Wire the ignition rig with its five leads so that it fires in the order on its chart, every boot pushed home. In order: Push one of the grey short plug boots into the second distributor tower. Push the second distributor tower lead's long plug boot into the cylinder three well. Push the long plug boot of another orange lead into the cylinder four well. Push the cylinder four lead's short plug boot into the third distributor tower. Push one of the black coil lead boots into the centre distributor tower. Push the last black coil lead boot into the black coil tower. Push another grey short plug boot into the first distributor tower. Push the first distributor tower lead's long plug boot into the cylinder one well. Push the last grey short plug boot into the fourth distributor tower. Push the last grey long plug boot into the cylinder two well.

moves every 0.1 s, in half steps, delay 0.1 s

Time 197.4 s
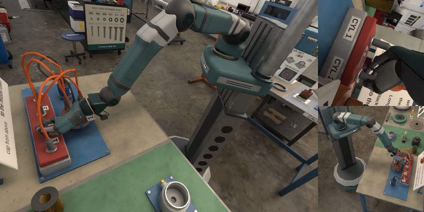C539 R427621344412545512484495401012t512533624i523559625m503560626e522525395

R502496499t500496500i501504500m500504500
R513490499501498502500t501491500i500510499m500510499
R531484497498498501500t502490500i499510499m501509499
R566472495497496497500t503495501i498506500m501505500
R594460496496494491500m501501500
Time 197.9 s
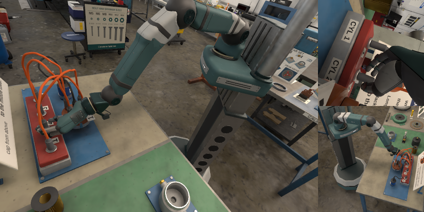C539 R430619344411545511485496401030t513524624i523569625m503569625e523521395

R609454500494496485500t501501500
R611454509490498482500
R608460527489500485500
R603464547490502491500
R595472568492504497500
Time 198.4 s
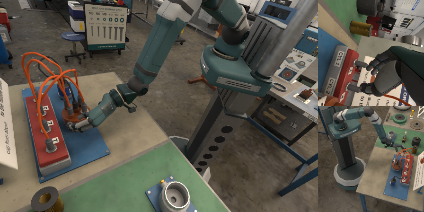C539 R457609345417555505488490401033t515523624i522571625m504571625e532499394

R582476582492506501500
R559480601490510507500
R536482613487516510500
R512486617488520512500
R496486611488522512500
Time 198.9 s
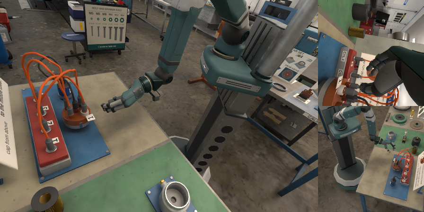C539 R476602366416554506481481404033t515523624i522571625m504570625e535489400

R487490591490520511500
R486494569492516508500
R489498540
R495498518499504503500
hold
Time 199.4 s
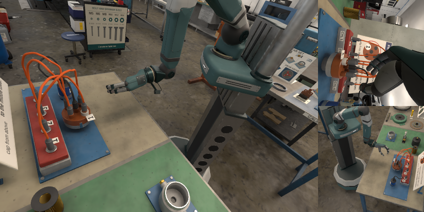C539 R474600386414548514470471409033t515523624i522571625m504570625e529491408

hold
hold
hold
hold
hold
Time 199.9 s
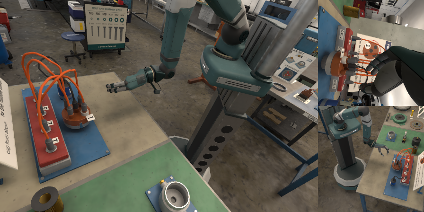C539 R474599387413548514469471409033t515523624i522571625m504570625e529491408

hold
hold
hold
hold
hold
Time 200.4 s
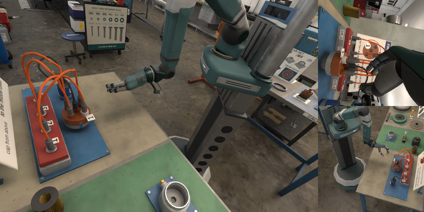C539 R474599387413548514469471409033t515523624i522571625m504570625e529491408

done
